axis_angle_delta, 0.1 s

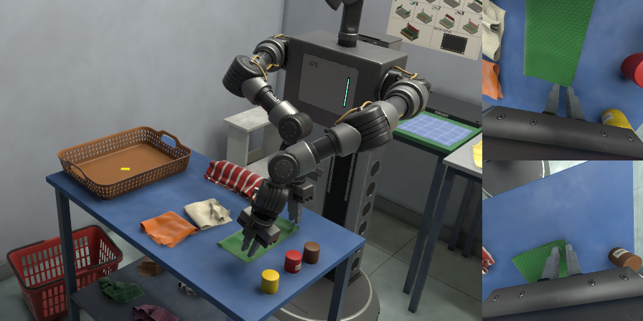R 434 146 41, 0 15 -99, 11 98 15, 14. L 658 160 43, 0 -28 -96, 1 96 -28, 14. Base. Camera 1591 918 947, -67 -58 -47, -68 73 7

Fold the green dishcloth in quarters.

right position: 0.0 0.4 2.6; rotation: 0.83 0.14 -0.54 5.0
left position: -0.1 0.7 2.6; rotation: 1.00 -0.06 -0.03 2.1; gripper: 1.5
base: 0.0 0.0 0.0
